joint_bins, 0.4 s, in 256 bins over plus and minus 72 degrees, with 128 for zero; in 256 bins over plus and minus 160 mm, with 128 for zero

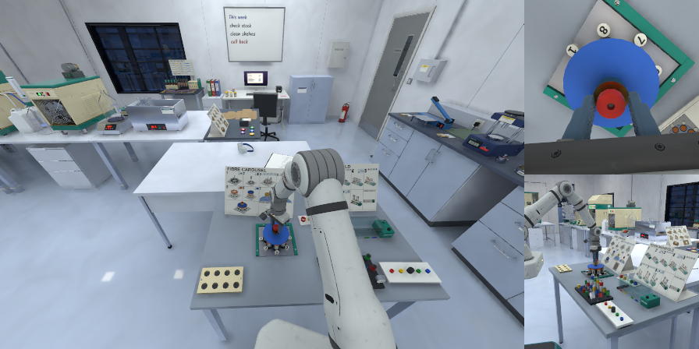R joints -28 47 100 0 34 -122, 548 259 119, -1 0 -100, 51 86 0, 39. Torso joints 592. Base. Camera 7 175 857, 77 22 -60, 28 -96 0

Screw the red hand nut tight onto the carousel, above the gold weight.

128 128 128 128 128 115 90 128 128 128 128
